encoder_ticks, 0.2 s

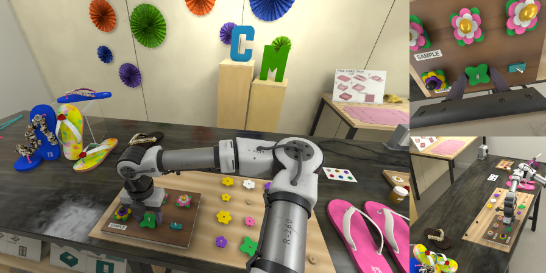R joints 13 104 -91 120 -78 83 95, 520 307 44, 0 -1 -100, 20 -98 1, 54. Torso joints 641. Base. Camera 254 30 555, 80 29 -53, 34 -94 0
2197,3231,1015,3419,1158,2988,3126,54,641,0,0,2048

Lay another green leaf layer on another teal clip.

2197,3231,1015,3419,1158,2987,3126,55,641,0,0,2048
